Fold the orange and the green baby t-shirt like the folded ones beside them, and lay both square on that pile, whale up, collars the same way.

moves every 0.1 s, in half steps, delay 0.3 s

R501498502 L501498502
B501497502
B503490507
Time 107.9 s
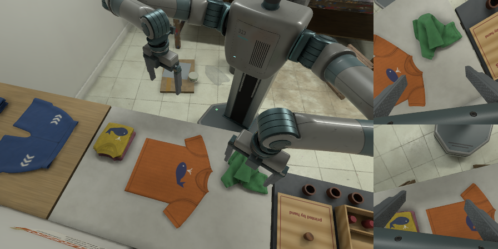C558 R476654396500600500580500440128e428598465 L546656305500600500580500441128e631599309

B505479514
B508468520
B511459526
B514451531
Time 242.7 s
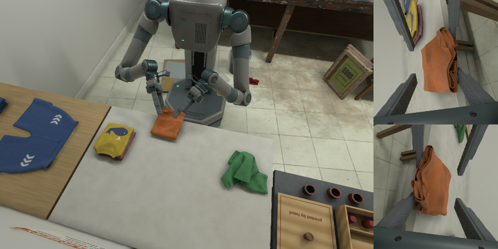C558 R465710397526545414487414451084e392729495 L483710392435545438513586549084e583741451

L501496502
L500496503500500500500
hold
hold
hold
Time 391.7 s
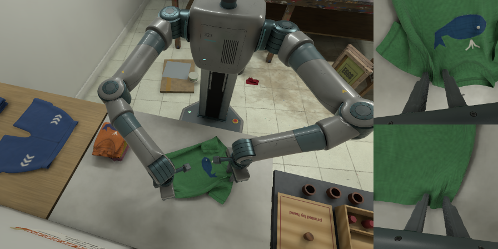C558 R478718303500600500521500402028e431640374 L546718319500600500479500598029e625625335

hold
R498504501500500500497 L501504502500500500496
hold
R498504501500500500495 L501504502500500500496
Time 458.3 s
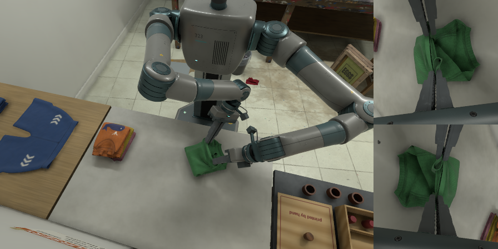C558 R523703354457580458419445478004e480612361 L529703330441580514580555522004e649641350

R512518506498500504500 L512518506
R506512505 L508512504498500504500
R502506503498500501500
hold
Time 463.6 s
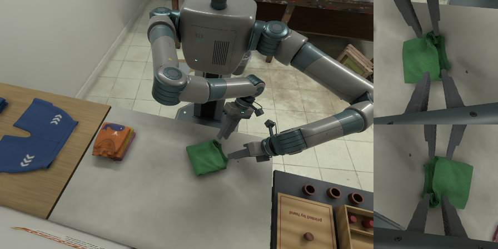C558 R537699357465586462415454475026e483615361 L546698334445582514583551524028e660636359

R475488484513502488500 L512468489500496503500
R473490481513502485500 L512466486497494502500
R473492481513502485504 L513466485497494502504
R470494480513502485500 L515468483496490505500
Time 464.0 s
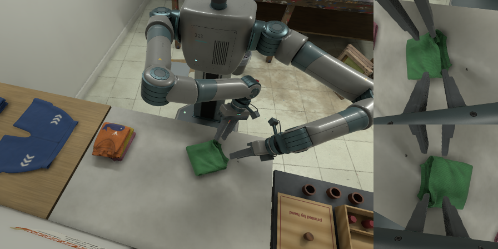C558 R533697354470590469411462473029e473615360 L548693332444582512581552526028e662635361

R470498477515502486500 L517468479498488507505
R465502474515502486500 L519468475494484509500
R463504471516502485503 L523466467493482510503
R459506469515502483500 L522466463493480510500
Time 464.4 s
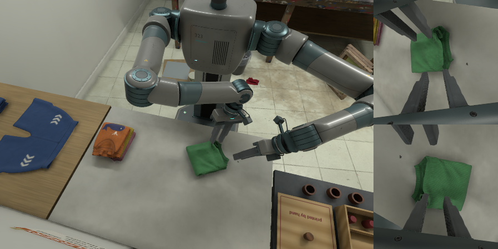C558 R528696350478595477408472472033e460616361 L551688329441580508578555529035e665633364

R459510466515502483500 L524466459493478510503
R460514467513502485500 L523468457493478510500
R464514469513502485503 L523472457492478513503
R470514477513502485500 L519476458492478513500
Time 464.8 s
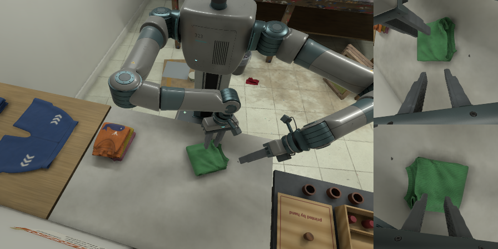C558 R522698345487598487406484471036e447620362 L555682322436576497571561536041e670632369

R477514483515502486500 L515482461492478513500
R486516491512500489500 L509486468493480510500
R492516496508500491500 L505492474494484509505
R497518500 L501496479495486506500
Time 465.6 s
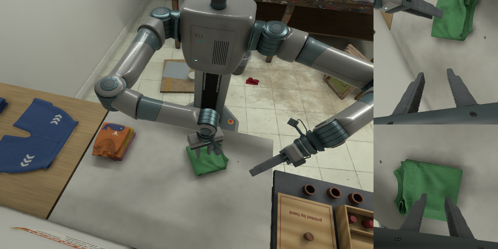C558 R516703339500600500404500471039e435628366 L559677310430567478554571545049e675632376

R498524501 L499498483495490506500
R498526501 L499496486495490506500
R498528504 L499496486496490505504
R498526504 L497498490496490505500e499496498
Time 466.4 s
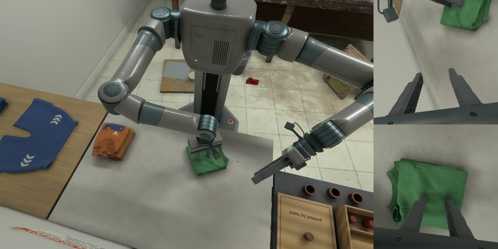C558 R516712339500600500404500471039e435634366 L559678304429561466543577548057e676633377

R498514501 L499498498498496501503
R500510503 L497498500498496501500
R500508503
hold
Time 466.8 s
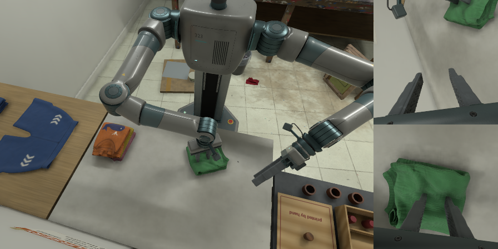C558 R516716339500600500404500471039e436636366 L559678302429559462539578549058e676633378

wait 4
R495506504500498500500 L497496502
R491506504500496500500 L495496504
R485504507500494500500 L494496505498498501500
R480504507500492500500 L492498506
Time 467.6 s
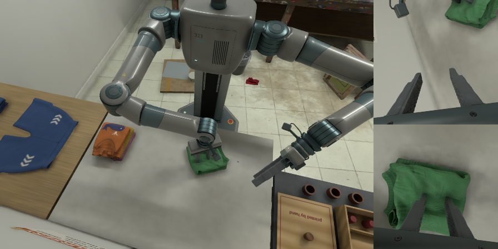C558 R516716339500600500404500471039e436637366 L559678302429559461538579549060e676633378

R476504511501488502500 L488498507498498501500
R470504513501484502500 L486498508498496501500
R464504515501482502500 L484498509
R459504516500478500500 L483498511500496503500
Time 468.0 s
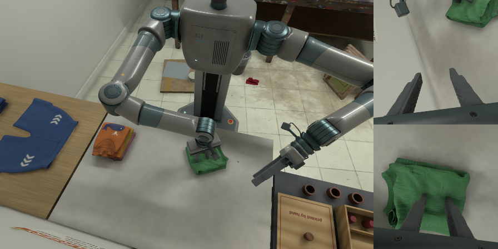C558 R514717339501600499406500467039e433637367 L558678302429558460537579549060e676633378

R456504518500476500500 L480500510500496503500
R453504521501474502500 L478500511498494504500
R450504523501472502500 L478500511
R449504526501472502500 L480498513497494502500
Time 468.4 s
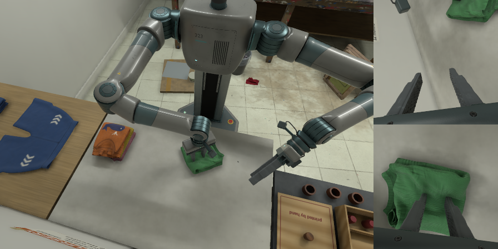C558 R509717341501600500409500458039e429637368 L556677303429557458535580549060e675634377

R449504526501472502500 L478498514
R451504528501470502500 L475500514498494501500
R451506528501470502500 L477500513498494504500
R451506528501470502500e460492523 L477498513498494504500
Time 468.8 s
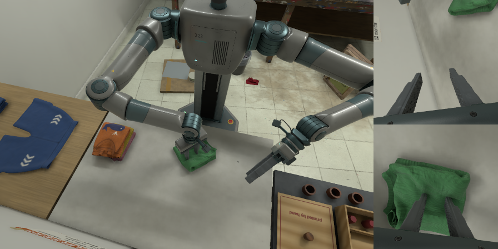C558 R501717345501600500418500442039e420636373 L552678305430555455532581549060e674635375

R451504528501472502500 L477500513498494504500
R449504529501472502500 L477498513
R447504530501474502500 L477498513497494502500
R449504532500474500500 L477498513
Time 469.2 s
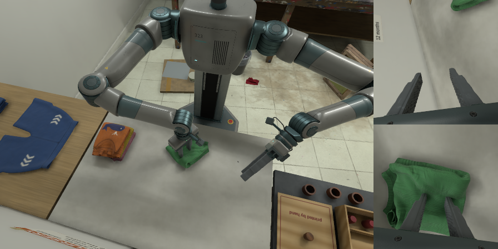C558 R493717349500600500430500429039e412634377 L549678307431553452528582550060e673638374

R448504534500474500500 L477498513498494504500
R448504534501474502500 L477498513498494504500
R451506535501474502500 L477500513498494504500e485512484
R452506536501474502500 L477500513
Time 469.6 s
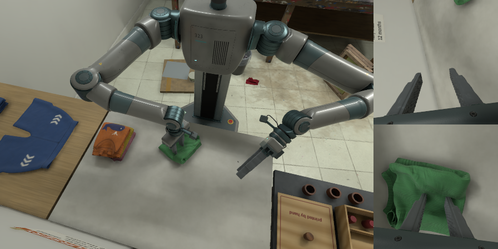C558 R485717353501600500442500419039e404633382 L545678309431552449526583549060e671640371

R456504538501474502500 L478500511498494501500
R457504540501474502500 L477500513498494501500
R464504542501478502500 L475498514498494504500
R468506544501480502500 L478498511498494504500
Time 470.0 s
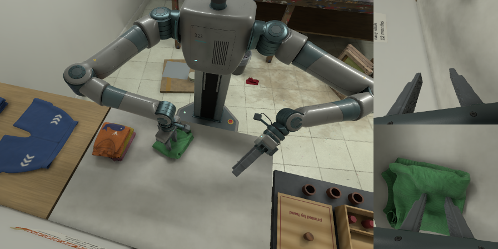C558 R477717359501600500455500410039e397633389 L541678311432550446522584549060e668642369

R475506549501484502500e477498525 L478498514498494504500
R477504553501486502500e478498524 L478498514
R485504557501488502500e479500521 L477498513497496502500
R492506556500490500500e485502517 L478500511497494502500
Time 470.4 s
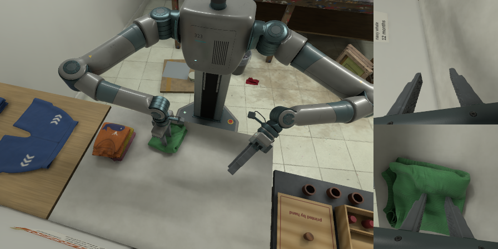C558 R471717365500600500468500405039e392632394 L537679312433548443519585549060e665646366

R502504552e492504509 L480498510
R505504546 L483498511500494503500
R507504542 L484498509500496503500
R506506538 L484498509498496501500
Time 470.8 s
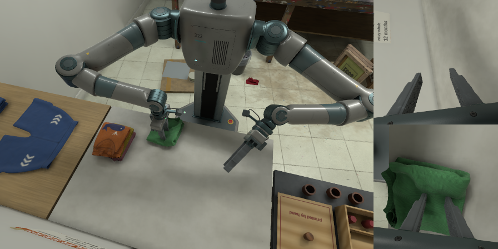C558 R469717374500600499474499403039e389631397 L534679314434546441516586549060e662650363

R507506532 L486498508498498501500
R506504528 L490498507498498501500
R504504522 L494500505
R503506518 L495498504
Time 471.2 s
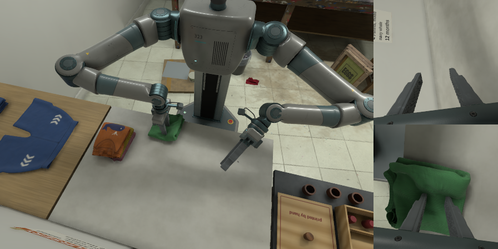C558 R470717380500600499475499403039e389632397 L531679316435545439514586549060e659653361

L495498504
hold
hold
hold
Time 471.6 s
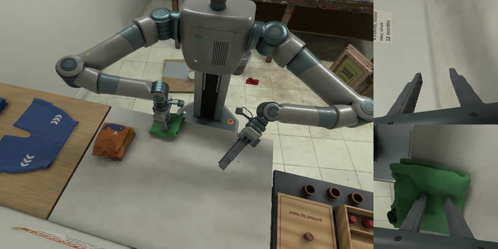C558 R471717383500600499475499403039e389633397 L530679316435544438513587548060e658654361

R499504508
R500504510
R500504513
R500504513
R501498512
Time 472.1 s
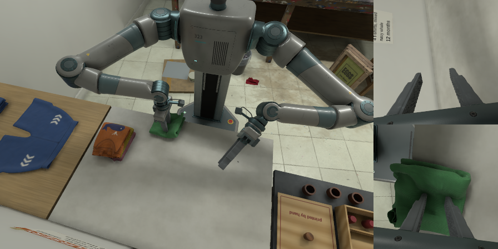C558 R471717383500600499475499403039e389633397 L530679316435544438513587548060e658654360

R500490507
R501476504
R498462501500500500507
R497452500499500496500
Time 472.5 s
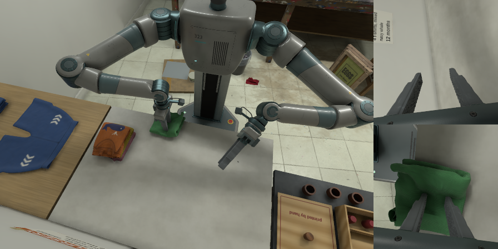C558 R472716385500600499475499403039e389633397 L530679316435544438513587548060e658654360

R495446496498500491510
R491442494498500487500e466462544
R486440491498500487505
R483440488498500487500
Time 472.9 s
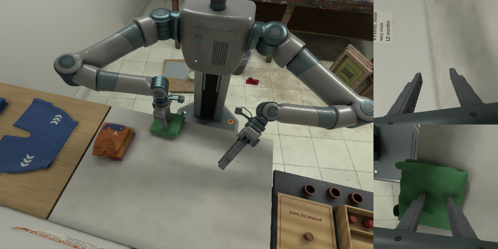C558 R472710385502600499475500403053e387628399 L530679316435544438513587548060e658654360

R483442488496500488500
R486452488497500490500
R490464493
R495480496
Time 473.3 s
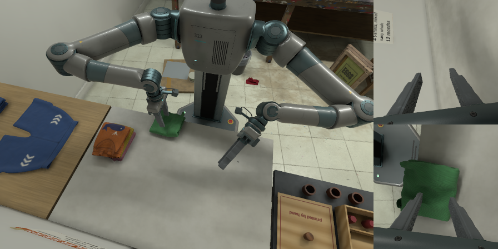C558 R469700383509600498475500403058e381622408 L530679316435544438513587548060e658653361

R497490500499500498503
hold
hold
hold
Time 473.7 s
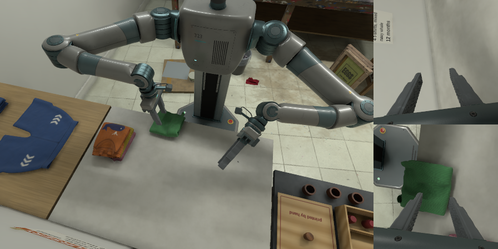C558 R467694381513599497475500403058e379620412 L529679316435544438513587548060e658653361

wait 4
R501500502
hold
hold
R500498500
B499500500
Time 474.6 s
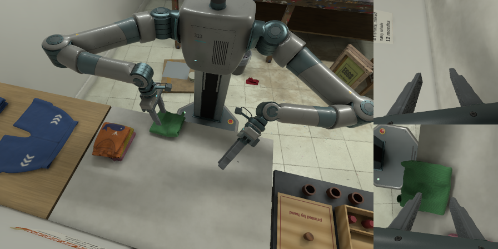C558 R467694381514599496475500403061e379620412 L530679316435544438513587548060e658653361

R500498497
R502498496 B498499500
R502500493 B497498500
R501500492 B495498500
R501498492 B495498500
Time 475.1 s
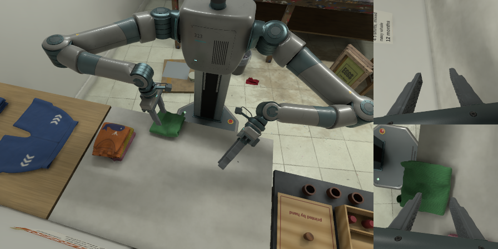C558 R467694381514599496475500403061e379620412 L530679317435544438513587548060e658653361

R504498489 B494497500
R505498486 B494497500
R502500483 B493497500
R503498480 B493497500
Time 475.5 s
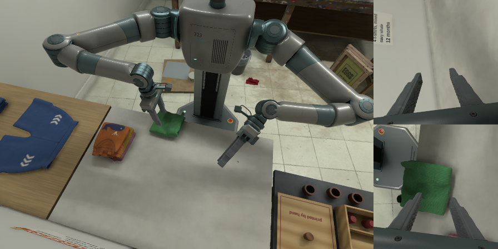C558 R467694381514599496475500403061e379621413 L529679319435544438513587548060e658653363

R504498479 B492496500
R504498479 B491495500
R503500478e513494485 B490495500
R505500476 B489495500
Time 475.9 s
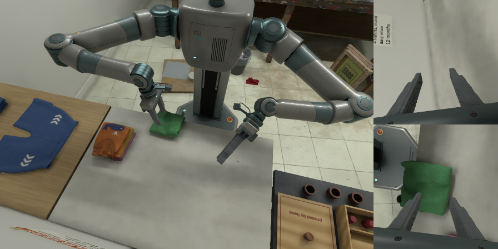C558 R467694381514599496475500403061e379621414 L529679322435544438513587548060e657653366

R505498474 B489495500
R505496471 B488495500
R505498471 B488495500
R506500468 B488494500
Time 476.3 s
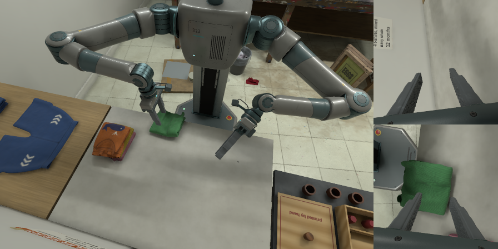C558 R467694381514599496475500403061e380620417 L527679327435544438513587548060e656654372

R506498468 B487494500
R506498465 B486494500
R506498465 B486494500
R508498464 B486493500
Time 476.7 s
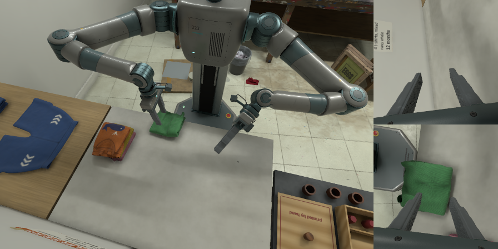C558 R467694381514599497475500403061e382620420 L527679333435544438513586548060e655654377

R507500462 B485493500
R507498462 B485493500
R507498462 B485493500
R508498461 B485493500
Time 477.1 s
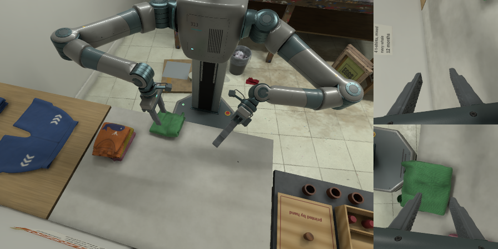C558 R467694381514599497475500403061e383620423 L525679340435544438513586548060e654654384

R507500460 B484493500
R507498460e519498478 B484493499
R507498460e520498477 B484493499
R507498460e523494477 B484492500
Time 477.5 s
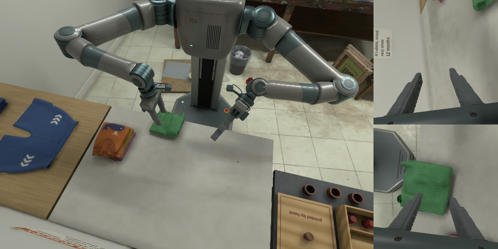C558 R467694381514599497475500403061e385621426 L524679346435544438513587548060e653654389

R507500460e523500477 B484492500
R507498460 B484493500
R507496460 B484493500
R508498461 B484493500
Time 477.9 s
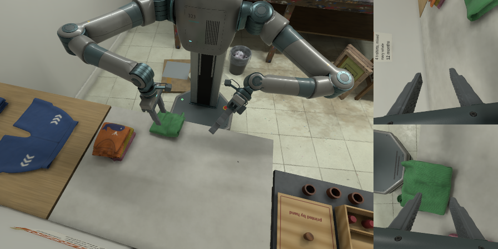C558 R467694381514599497475500403061e387620430 L523679355435544438513586549060e651654399

R507498460 B484493500
R505498461 B485493500
R507498460 B485492500
R505500461 B485493500
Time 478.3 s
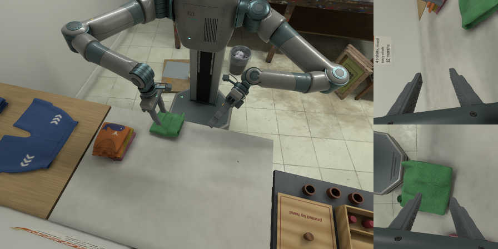C558 R467694381514599497475500403061e390620434 L521679362435544438513587548060e650654406

R507500462 B485493500
R508498464 B486493500
R506498465 B486493500
R503498465 B486494500
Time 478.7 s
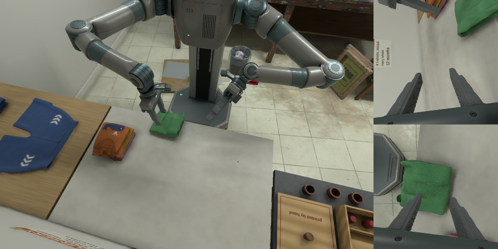C558 R467694381514599497475500403061e392621438 L520679369435544438513587548060e648654413

R505498466 B486494500
R506496468 B487494500
R507498470 B488495500
R504498469 B489495500
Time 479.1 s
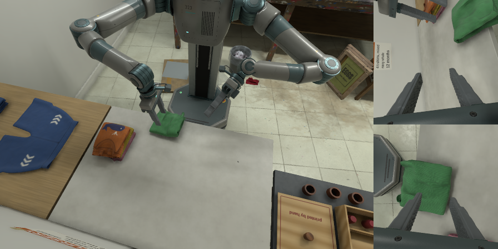C558 R467694381514599497475500403061e394622440 L519679375435544438513586548060e647654418

R504500472 B489495500
R505498474 B489495500
R503498478 B490495500
R503496478 B491496500
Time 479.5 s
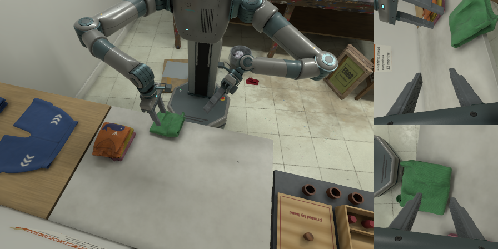C558 R467694380514599497475500403061e398622443 L518679381435544438513586548060e646654425

R504498479 B491496500
R504500479 B492496500
R504498482 B493497500
R501498484 B494497500
